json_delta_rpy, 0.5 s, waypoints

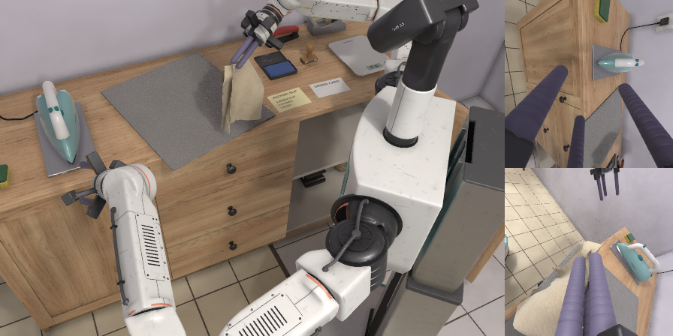R 522 -289 1059, 29 85 -44, 24 38 89, 9. L 700 181 978, 72 -34 -61, 55 -26 79, 81. Camera 101 748 1855, 22 -63 -74, -94 -35 2

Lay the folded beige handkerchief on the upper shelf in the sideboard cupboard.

{"right": {"position": {"x": -89.3, "y": -25.3, "z": 2.3}, "rotation": {"roll": 1.2, "pitch": 3.1, "yaw": 3.0}, "grip": 0.05}, "left": {"position": {"x": 0.0, "y": 0.6, "z": -0.1}, "rotation": {"roll": -0.1, "pitch": 0.0, "yaw": 0.0}}}
